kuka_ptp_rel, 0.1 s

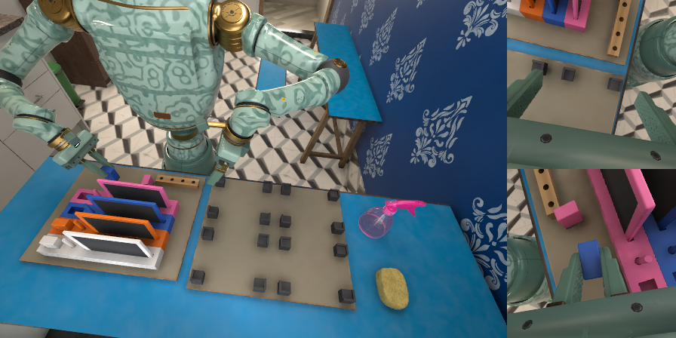R joints 40 50 -56 121 92 -75 -5, 376 -112 117, 7 57 -82, 99 -13 -1, 21. L joints 65 71 -60 122 126 -93 -14, 385 246 232, 0 -41 -91, -100 -1 0, 110. Torso joints 367. Base. Camera 774 354 724, -62 -1 -79, -10 99 7

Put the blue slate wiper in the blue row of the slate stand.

R: PTP_REL {A1 1.99, A2 0.58, A3 0.70, A4 -3.80, A5 6.03, A6 -2.00, A7 -5.00}
R: GRIP(17.0)
L: PTP_REL {A1 0.00, A2 -0.05, A3 -0.01, A4 -0.09, A5 0.02, A6 -0.03, A7 -0.03}
